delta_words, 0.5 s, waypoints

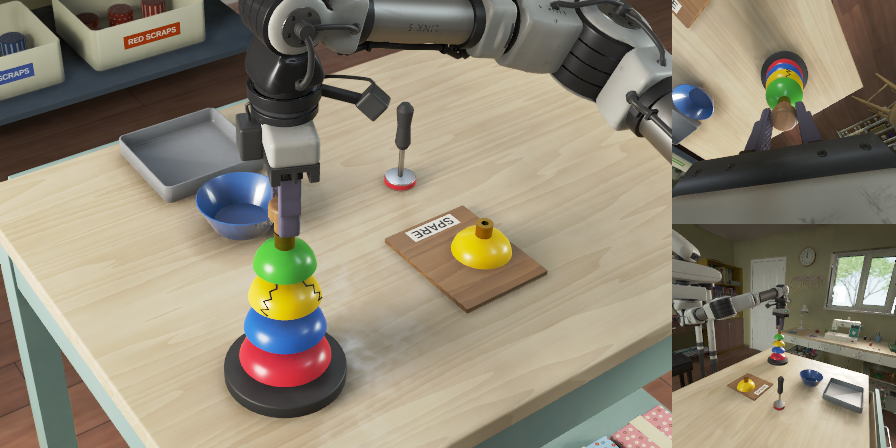R -36 655 869, 0 100 0, 22 0 -98, 32. Base. Camera 883, 1 61 79, 100 -2 0

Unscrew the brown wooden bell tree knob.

R right 1 near 1 tipnear 1 cw 10 open 11 B500500500
